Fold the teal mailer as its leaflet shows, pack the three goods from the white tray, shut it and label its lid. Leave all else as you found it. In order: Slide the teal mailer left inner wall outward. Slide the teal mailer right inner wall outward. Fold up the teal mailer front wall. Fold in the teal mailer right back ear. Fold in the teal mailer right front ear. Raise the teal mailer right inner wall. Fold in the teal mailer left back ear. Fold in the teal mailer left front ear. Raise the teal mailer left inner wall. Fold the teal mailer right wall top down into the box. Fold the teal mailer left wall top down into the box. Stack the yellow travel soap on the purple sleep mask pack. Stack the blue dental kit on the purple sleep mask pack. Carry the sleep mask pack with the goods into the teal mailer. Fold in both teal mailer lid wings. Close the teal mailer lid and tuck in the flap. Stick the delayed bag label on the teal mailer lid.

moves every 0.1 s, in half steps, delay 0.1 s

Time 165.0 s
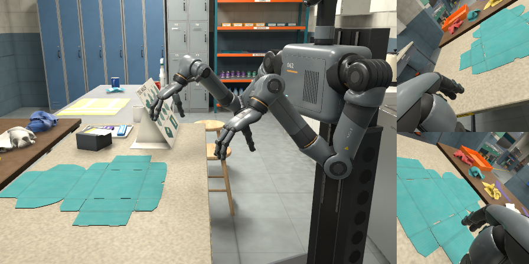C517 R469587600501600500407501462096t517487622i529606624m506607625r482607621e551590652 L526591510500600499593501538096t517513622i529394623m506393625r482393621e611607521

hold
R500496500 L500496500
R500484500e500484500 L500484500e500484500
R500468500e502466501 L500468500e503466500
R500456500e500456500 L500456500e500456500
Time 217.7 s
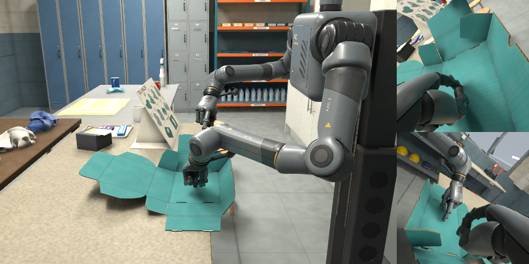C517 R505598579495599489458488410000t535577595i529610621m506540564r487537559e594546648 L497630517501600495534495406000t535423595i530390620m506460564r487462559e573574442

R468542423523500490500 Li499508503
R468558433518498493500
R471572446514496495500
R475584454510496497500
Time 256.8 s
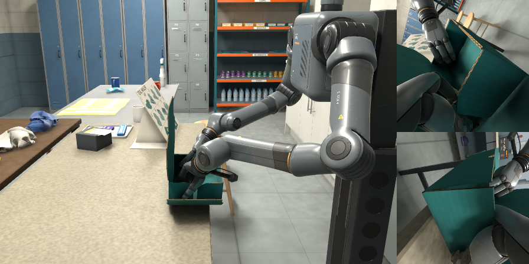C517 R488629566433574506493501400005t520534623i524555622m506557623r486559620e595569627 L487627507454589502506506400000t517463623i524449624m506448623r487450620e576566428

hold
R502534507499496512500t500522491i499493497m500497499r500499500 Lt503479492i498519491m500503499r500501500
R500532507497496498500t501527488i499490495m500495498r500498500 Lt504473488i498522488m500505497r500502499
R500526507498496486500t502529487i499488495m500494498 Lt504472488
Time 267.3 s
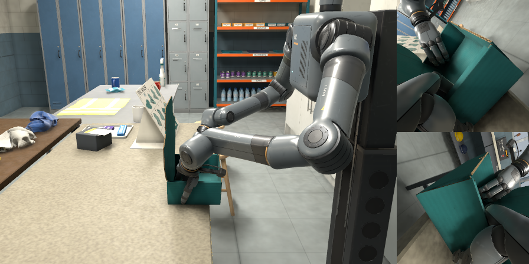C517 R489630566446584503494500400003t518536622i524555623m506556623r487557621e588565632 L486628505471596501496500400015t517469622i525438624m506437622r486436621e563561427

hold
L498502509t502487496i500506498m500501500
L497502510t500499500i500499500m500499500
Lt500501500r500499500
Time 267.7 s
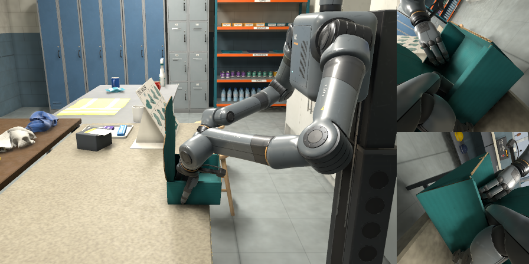C517 R489630566446584503494500400003t518536622i524555623m506556623r487557621e588565631 L486628506471596501496500400017t516472623i525438623m506437622r486436621e563561427

Lt500500499i500497500m500497500r500498500
Lt500498499i500498500m500497500r500497500
Lt500498499i500497500m500497500r500496500
Li500497500
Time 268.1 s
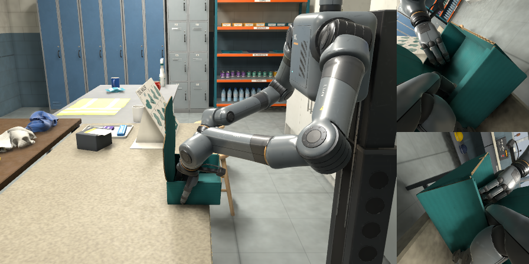C517 R489630566446584503494500400003t518536622i524555623m506556623r487557621e588565631 L486628507471596501496500400025t516476623i525435624m506434622r486434621e563561427

Lt501500501i500497501m500499502r500504500
L497502498t501500501i500497501m500501502r501506500
L499502494r501506500
L499502492t500498500m500499500r500500499
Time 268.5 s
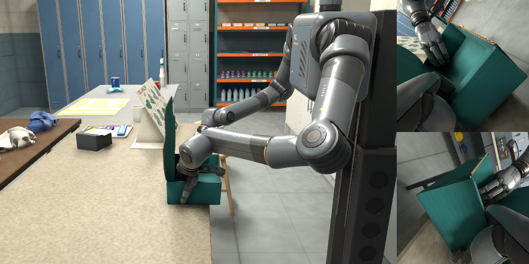C517 R489630566446584503494500400003t518536622i524556623m506556623r487557621e588565631 L486628507471596502496500400030t517478624i526430625m506433624r486437622e563561428

L499502492t501486497i499507498m500502499
L497500490t502475493i499513497m500505498r500500499
L498500493t503469489i499517495m500509497r500505499
L499500494t503474490r500504499
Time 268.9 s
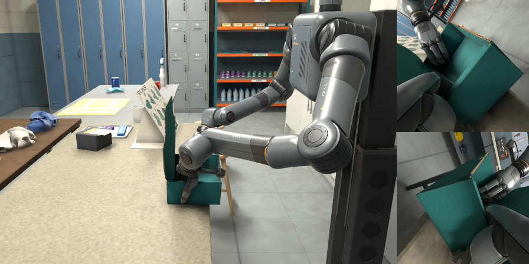C517 R489630566446584503494500400003t518536622i524556623m506556623r487557621e588565631 L486628505471596501496500400017t517468622i525435624m506435623r486437621e563560427

Lt503475490i499516495m500509497r500504499
L500500497t504476490i499515495r500504499
L500500497m500508498r500504499
Lt504478491i499512496r500504499
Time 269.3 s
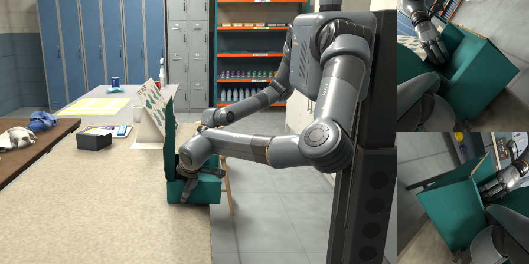C517 R489630566446584503494500400003t518536623i524555623m506556623r487557621e588565631 L486628504471596501496500400004t517462621i525442622m506441622r486440620e564560426

Li499511497m500506499r500504499
Lt503479491m500506498
L499500504t504477491i499512496m500507498
L498500503499500502500t504478491
L498506503500500513500t503480493i499510497m500506498
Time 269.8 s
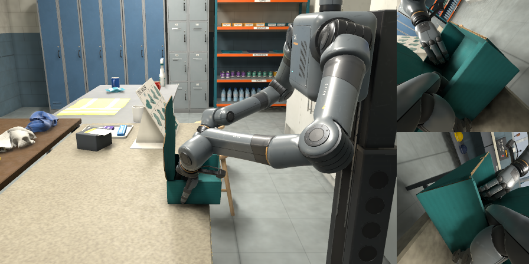C517 R489630566446584503494500400003t518536622i524556623m506556623r487557621e588565631 L486628504470596501496500400004t517463622i524443623m506442623r486441620e564560426

L499510502500500523500t503482493i499509497m500505498
L502510501502500531500t503483494i500507497
L500514500502500537500t503483494i500506498m500504498r500502500
Rt505527488 L498518499501500538500t503483494i500504498
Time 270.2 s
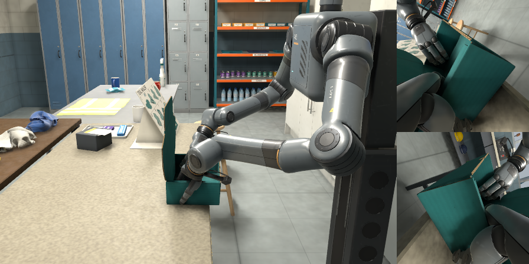C517 R490630566446584503494500400003t518536622i524556623m506556623r487557621e588565631 L486629504451587503495501400004t516464622i524444622m506443623r486442620e572562425

L497522500501500538500t503483494i500504499
R502510501 L497522500501498536500t503483494i500503500m500503499r500502499
L498524499499500532500i500505499r500501500
L501526498499502524500t500483494m500502499
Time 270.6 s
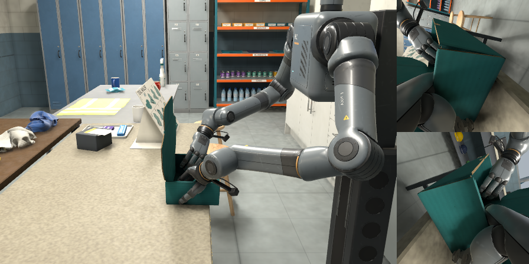C517 R490630566446584503494500400003t519536622i524556623m506556623r487557620e588565631 L485628504433574503497500400005t520465623i524444623m506443623r486443620e582567428

hold
L501528496
Lr500502500
hold
L501530496
L501534496t499483494r500502499
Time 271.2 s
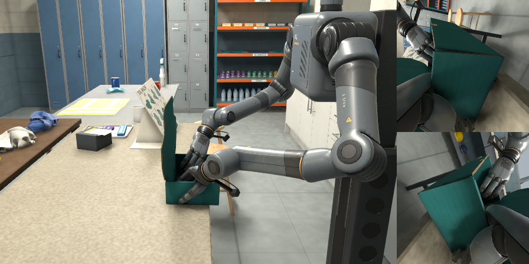C517 R490630566446584503494500400003t519536622i524556623m506556623r487557620e588565631 L485628505432573502497500400005t520466623i524445623m506443623r487443621e583567429

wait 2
L499528494502502501500
L499522494500502487500
L501510496500504480500
L505502496501502476500
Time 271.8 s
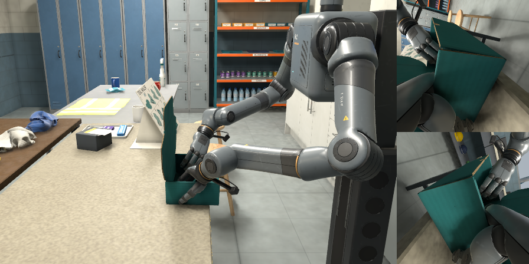C517 R490630566446584503494500400003t519536622i524556623m506556623r487557620e588566631 L485629504438578501497499400005t518465623i524444623m506443623r487443620e579566427

L507502498502502484500
hold
hold
Rt503527488m500495498
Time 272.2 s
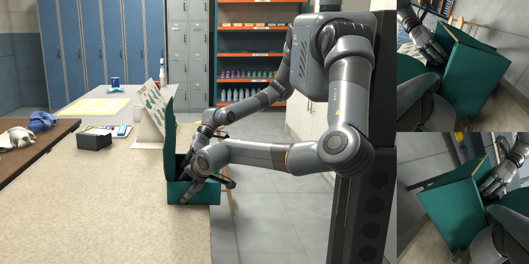C517 R490630566446584503494500400003t519536623i524556623m506556623r487557620e589565632 L486628504447585503495500400005t518464623i524443623m506443623r487443620e574562424

R496510502t503526489i499487494 L494502501
R470502503t502523491i499488495m500496499 L469494502
R442494504t502521492i499489496m500497499e451502488 L442486504
R426488505t502519493i499489496e441500485 L428482503
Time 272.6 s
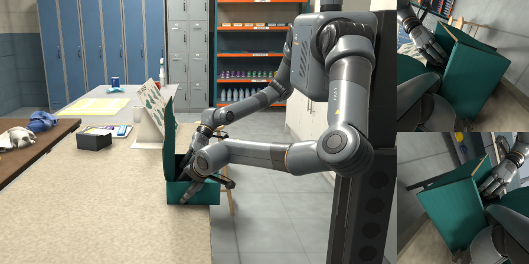C517 R486629566447584503494500400004t518536623i524556623m506557623r487557621e583566630 L482627504447585503495500400005t518464623i524443623m506442623r486442621e569562425

R428484503501498498500t502518494i499490496r500498499e440494487 L429482504498498499500
R432482504t502517494 L434482505
R435486503m500497499 L436486505
R433494502r500499500 L435494503
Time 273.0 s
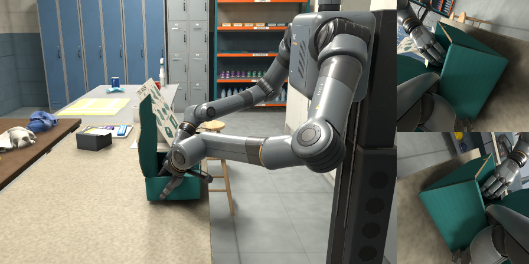C517 R470626567447585503495501400004t519536623i524556623m506557623r487557621e570564627 L467624505448585502496499400005t518464623i524443623m506442623r486442621e557560430

R432498501t501514494i499492496m500498499 L432500501
R430500503t501516494i499491496m500497499 L430500503
R436502502r500498499 L438500503
R457508500 L459508501
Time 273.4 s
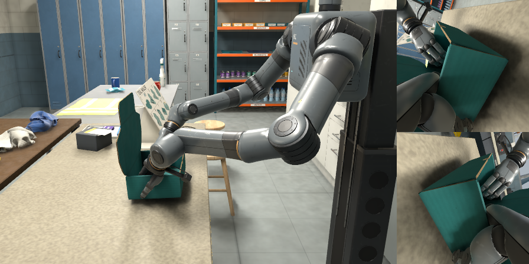C517 R456626568447585503495500400004t519536623i524556623m506557623r487557621e560562623 L453623505448585502496500400005t518464623i524443623m506442623r486442621e548558435

R480516500 L480516500502498501500
R491520498 L492520501
R491518498t500513496i499493497m500498499r500499500 L492518501t502486495i499507497m500504499
R496512499t500511497 L494512501
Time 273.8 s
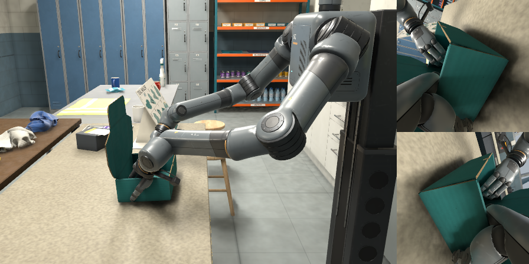C517 R450629568447585503495500400004t519536623i524556623m506557623r487557620e553562618 L446627505447585502497500400005t518464623i524443623m506442623r486442621e543558441

R499508502t500513495 L499506502
Rt501515494i499492497
Rt501516494r500498499
Rt501512496i499494497 Lt501489496i500505498m500502499r500501500
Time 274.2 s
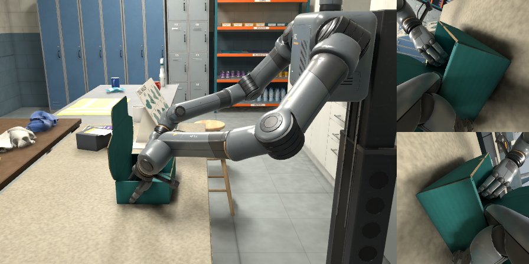C517 R449629568447585503495500400005t518535623i524556623m506557623r487557621e553562618 L446628505447585502497500400005t518465623i524443623m506443623r487443621e543558441

Rt500504499i500498499m500499500r500499500 Lt500496499i500502500m500501500
Rt500499500i500501500m500501500r500501500 Lt500501500i500499500m500499500r500499500
Rt500499500i500501500r500502500 Lt500501500i500499500
Rt500498500i500502500m500502500r500503500 Lt500501500i500498500m500498500r500498500
Rt500498500i500504501m500503500r500503500 Lt500502500i500497500m500497500r500497500
Rt500497500i500505501m500504500r500503500 Lt500503500i500496500m500496500r500496500
Ri501506501 Li500498500
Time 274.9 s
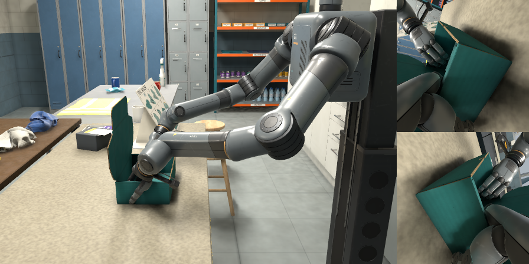C517 R449629568447585503495500400010t518532623i524557622m506560623r486560621e553562618 L446628506447585502497500400011t518468623i525440623m506440623r486440621e543558441

Ri501507501 Lt500502500i500498501m500497501r500495500
Ri501507502 Lt499502500i500497501m500497501
R504498501t500497500i501510502m500504500r500504500 L501494498t499503500i500495501m500496501r500496500
R512466504500498500500t499494500i501516503m500507501r499509500 L507464498500502500500t499507500i501491500m500493500r499494500
